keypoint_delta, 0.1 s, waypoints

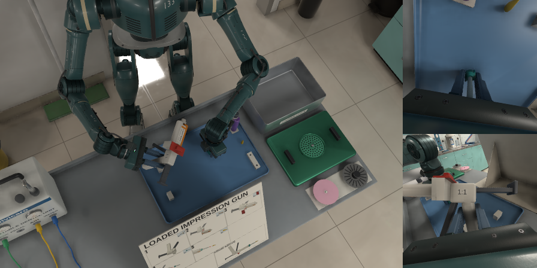R -48 1351 486, 92 36 -16, -14 -8 -99, 26. L 135 1455 569, 0 100 -1, 53 0 -85, 23. Base. Camera 1471, 6 91 40, 100 -7 0

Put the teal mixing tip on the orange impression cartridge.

R499498500496500478502508528 L503461507477499508496499466 B500500500
